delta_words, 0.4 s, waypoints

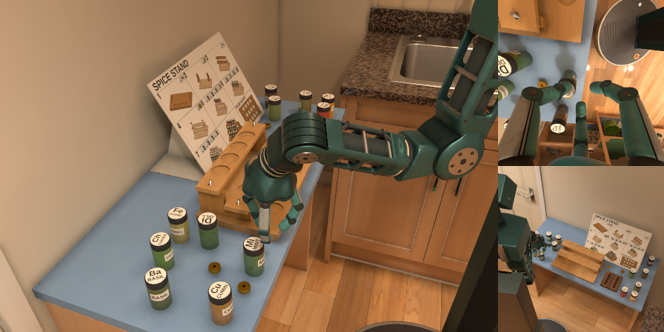R 26 566 602, 1 100 1, 72 0 -70, 33, tips 0 -25 153, 22 13 152, -21 12 152. Base. Camera 680, -2 57 82, 100 3 0

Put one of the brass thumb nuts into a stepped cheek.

R left 53 down 23 near 58 tipnear 1 ccw 11 open 1t500500500i500500500m501500499 B500500500
